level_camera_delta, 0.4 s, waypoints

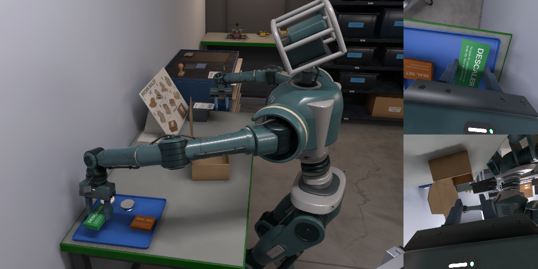R 91 690 1545, 0 37 -93, 100 1 1, 40. L -365 798 900, -6 98 -20, -96 0 28, 55. Base. Camera 863, -1 48 88, 100 1 0

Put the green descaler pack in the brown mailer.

R500500500 L622482551500537500498 B500500500
